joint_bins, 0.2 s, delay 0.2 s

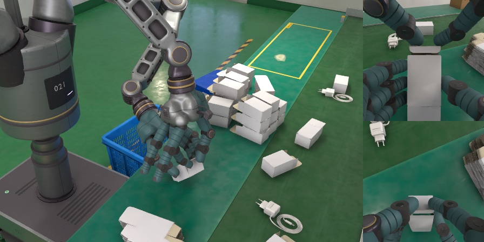R joints -14 57 -8 88 135 -31 -21, 832 -98 159, 27 -11 -96, -39 -92 0, 18, tips 0 -24 232, 37 164 207, 0 22 234, -37 164 207. L joints 37 89 39 113 -13 -59 17, 780 -65 84, 85 -34 -41, -37 -93 -1, 59, tips 0 46 232, 37 -41 235, 0 -41 235, -37 -41 235. Torso joints 168. Camera 1262 -975 969, -40 73 -56, 87 49 2

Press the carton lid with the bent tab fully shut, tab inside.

128 128 128 128 128 128 128 23 128 128 128 128 128 128 128 128 128 128 128 128 128 128 128 128 128 128 128 55 128 128 128 128 128 128 128 128 128 128 128 128 128
